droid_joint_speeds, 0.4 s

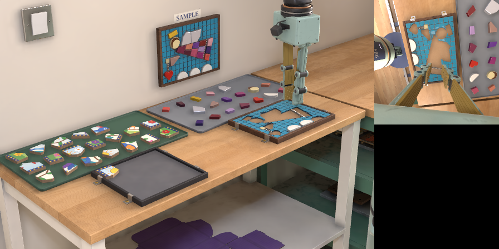R joints 12 18 132 1 30 -88, 530 -102 74, -1 1 -100, 97 -25 -1, 36. Torso joints 28. Camera -598 1236 723, 71 -58 -39, -64 -76 -2

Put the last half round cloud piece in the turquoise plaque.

[0.08, 0.23, -0.46, -0.01, 0.23, 0.68, 0.80, 0.000]
